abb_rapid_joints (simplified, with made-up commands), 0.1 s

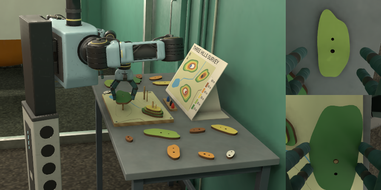R joints 95 22 -102 130 86 -79 -51, 274 -16 910, 0 0 -100, -93 37 0, 66, tips 19 -40 131, 19 43 131, -19 42 131, -19 -39 131. L joints 70 88 -83 113 84 -78 10, 387 410 876, 0 0 -100, -97 26 0, 77, tips 19 47 131, 19 -46 131, -19 -46 132, -19 46 131. Torso joints 685. Base. Camera -439 -1538 1521, 44 83 -34, 89 -46 3
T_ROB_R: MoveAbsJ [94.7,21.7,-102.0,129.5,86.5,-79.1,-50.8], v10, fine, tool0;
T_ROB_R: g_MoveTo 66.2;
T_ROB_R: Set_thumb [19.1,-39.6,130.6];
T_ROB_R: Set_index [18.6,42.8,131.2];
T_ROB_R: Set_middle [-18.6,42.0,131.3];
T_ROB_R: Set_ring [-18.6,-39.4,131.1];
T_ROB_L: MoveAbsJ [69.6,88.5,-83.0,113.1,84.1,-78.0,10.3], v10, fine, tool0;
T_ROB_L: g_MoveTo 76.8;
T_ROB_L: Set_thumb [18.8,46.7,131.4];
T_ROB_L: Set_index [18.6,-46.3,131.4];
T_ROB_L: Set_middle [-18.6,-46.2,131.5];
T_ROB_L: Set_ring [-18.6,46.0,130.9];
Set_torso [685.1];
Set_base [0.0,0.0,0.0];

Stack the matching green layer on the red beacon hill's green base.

T_ROB_R: MoveAbsJ [93.0,21.4,-104.3,128.8,83.4,-77.7,-50.7], v100, fine, tool0;
T_ROB_R: g_MoveTo 51.5;
T_ROB_R: Set_thumb [18.8,-9.9,123.9];
T_ROB_R: Set_index [18.6,-3.9,117.2];
T_ROB_R: Set_middle [-18.6,-4.4,117.2];
T_ROB_R: Set_ring [-18.6,3.3,118.1];
T_ROB_L: g_MoveTo 77.2;
T_ROB_L: Set_thumb [18.8,46.9,131.3];
T_ROB_L: Set_index [18.6,-46.0,131.2];
T_ROB_L: Set_middle [-18.6,-46.6,131.5];
T_ROB_L: Set_ring [-18.6,46.4,130.9];
